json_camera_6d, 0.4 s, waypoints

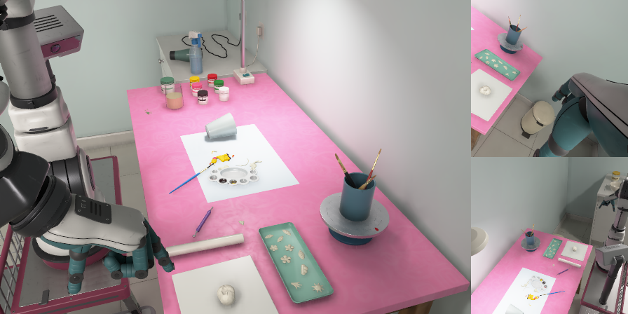R -142 148 519, 1 84 54, 96 -16 23, 71, tips 15 -12 123, 15 105 124, 6 43 76, -10 39 68. Camera 1518, -1 -84 -54
{"arm": {"position": [-0.142, 0.148, 0.519], "rotation": [-0.279, -0.516, 0.809, 0.960, -0.160, 0.229], "gripper": 0.071, "thumb": [0.015, -0.012, 0.123], "index": [0.015, 0.105, 0.124], "middle": [0.006, 0.043, 0.076], "ring": [-0.010, 0.039, 0.068]}}

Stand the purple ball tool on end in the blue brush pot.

{"arm": {"position": [-0.132, 0.124, 0.583], "rotation": [-0.464, -0.488, 0.739, 0.885, -0.226, 0.407], "gripper": 0.040, "thumb": [0.015, 0.009, 0.117], "index": [0.015, 0.081, 0.112], "middle": [0.006, 0.044, 0.075], "ring": [-0.010, 0.040, 0.066]}}
